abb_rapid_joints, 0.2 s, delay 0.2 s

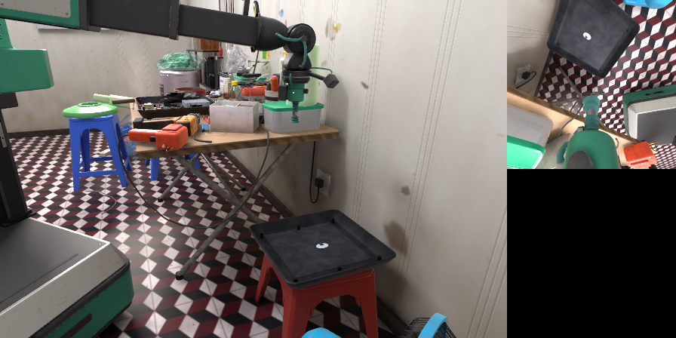R joints -33 82 150 150 0 -82 33, 696 425 594, 0 0 -100, 0 -100 0, 40. Torso joints 396. Camera 938 -361 772, -39 85 -35, 91 41 0
MoveAbsJ [-33.3,82.0,150.3,150.3,-0.1,-81.9,33.3], vmax, fine, tool0;
g_MoveTo 40.0;
Set_torso [395.8];

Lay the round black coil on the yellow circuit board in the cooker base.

MoveAbsJ [-38.8,87.0,135.3,135.3,0.0,-86.9,38.8], vmax, fine, tool0;
